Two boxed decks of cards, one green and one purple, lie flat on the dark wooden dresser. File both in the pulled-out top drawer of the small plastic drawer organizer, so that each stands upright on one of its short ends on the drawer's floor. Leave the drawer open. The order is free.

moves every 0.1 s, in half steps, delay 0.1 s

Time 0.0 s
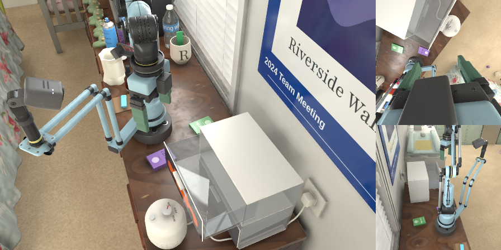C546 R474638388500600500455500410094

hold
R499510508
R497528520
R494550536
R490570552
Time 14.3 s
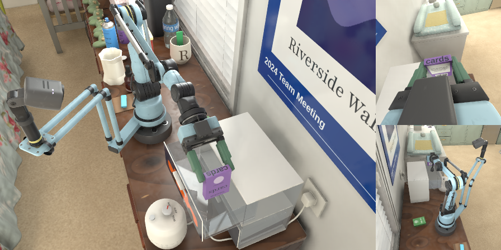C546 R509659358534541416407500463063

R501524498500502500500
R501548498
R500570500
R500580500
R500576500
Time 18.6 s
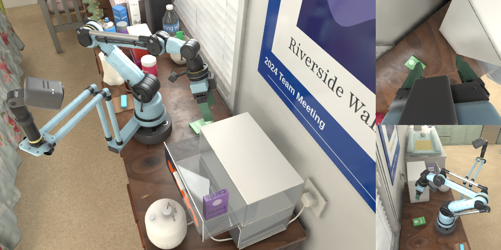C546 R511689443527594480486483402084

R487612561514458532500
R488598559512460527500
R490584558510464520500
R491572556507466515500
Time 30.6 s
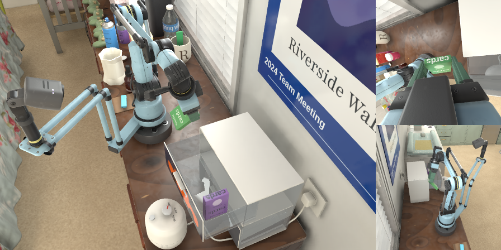C546 R495667425518589542534535413063

R532418422497510442500
R530428413495508443500
R529442400491504446500
R524468396489504452500
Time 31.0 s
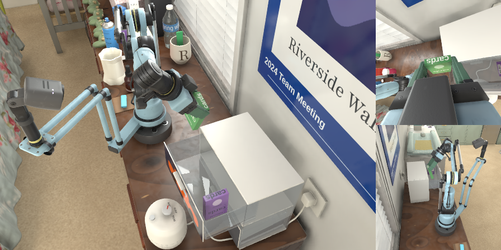C546 R501650409554574540539520410063

R516506406490504463500
R507536426492504474500
R501552449495504485500
R496552465496504492500
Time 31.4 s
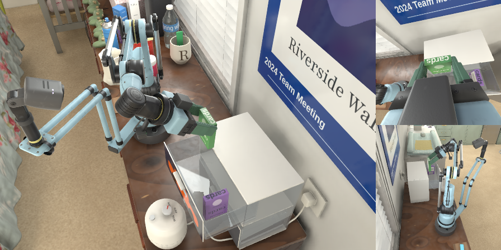C546 R505649391573559534540503408063

R495544479
R496532488498502499500
hold
hold
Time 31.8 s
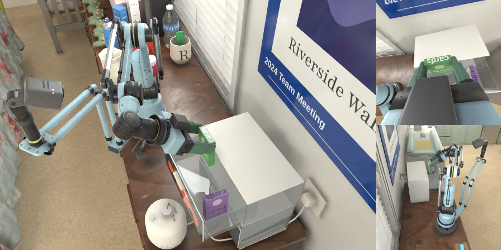C546 R504658386576557531538500408063

R500500500
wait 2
R506518502
R514540503503500499500
R518564504
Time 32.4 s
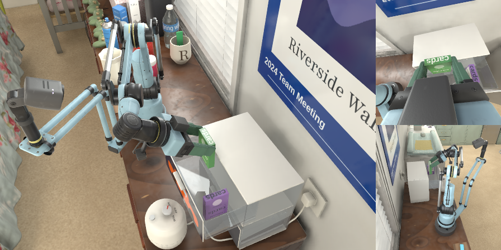C546 R504660386576557531538499408063

R516576503
R512576502
R504568499
R500552500
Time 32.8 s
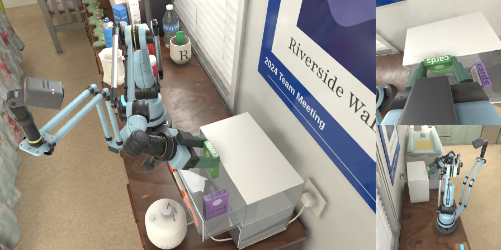C546 R508674386577556532538500408063

R498538499
R500522500
R500512500
hold
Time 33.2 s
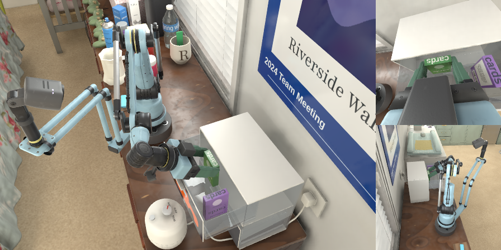C546 R508682386576556532538500407063

hold
hold
R500502500500500500516
hold
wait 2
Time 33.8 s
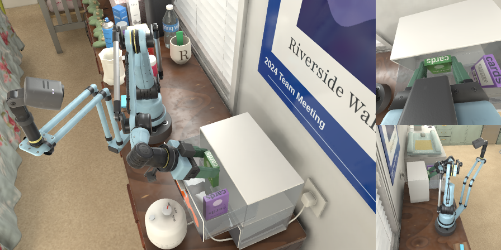C546 R508683386577556531538500408063

hold
hold
R500498500
R500484500
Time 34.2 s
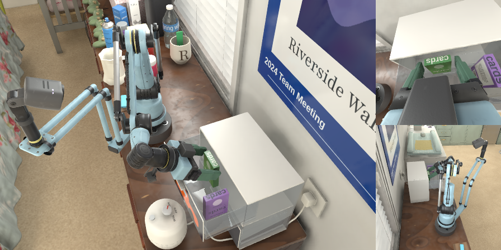C546 R508683386577556531538500408079

R500462500
R500438500
R500422500
R500420500
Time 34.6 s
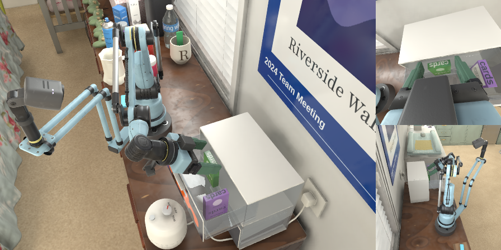C546 R508674386576556531538500408079

R500428500500500500500
R500442500
R500454500
R502472501
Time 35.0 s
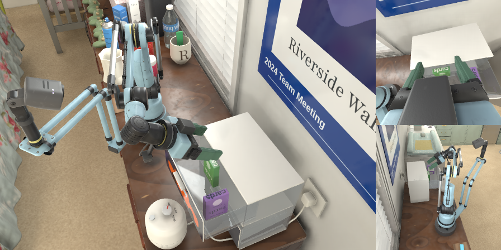C546 R508661386576557531538500408079

hold
hold
hold
hold
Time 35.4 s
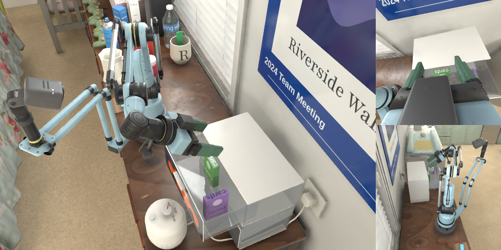C546 R508658386576557531538500408079

hold
hold
hold
hold
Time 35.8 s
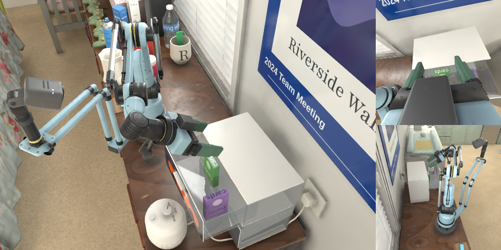C546 R508658386576556531538500408079

hold
hold
hold
hold
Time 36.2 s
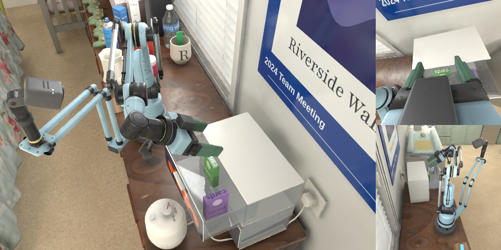C546 R508658386576556531538500408079

done
